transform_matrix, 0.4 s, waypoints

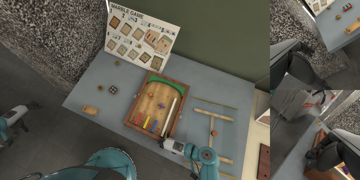R 201 -374 39, 14 21 -97, 50 83 26, 9, tips 15 30 124, 15 63 125, 7 45 62. L 371 241 127, 0 0 -100, -95 32 0, 96, tips 15 12 123, 21 -106 124, 4 -106 125. Base. Camera 183 -222 808, 39 -5 -92, -9 -100 1
right matrix: -0.853 0.503 0.143 0.201 0.523 0.825 0.214 -0.374 -0.011 0.257 -0.966 0.039; gripper: 0.009; thumb: 0.015 0.030 0.124; index: 0.015 0.063 0.125; middle: 0.007 0.045 0.062
left matrix: -0.320 -0.947 0.000 0.371 -0.947 0.320 -0.002 0.241 0.002 0.000 -1.000 0.127; gripper: 0.096; thumb: 0.015 0.012 0.123; index: 0.021 -0.106 0.124; middle: 0.004 -0.106 0.125
base: 0.000 0.000 0.000

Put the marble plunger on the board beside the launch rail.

right gripper: 0.011; thumb: 0.015 0.029 0.124; index: 0.015 0.065 0.125
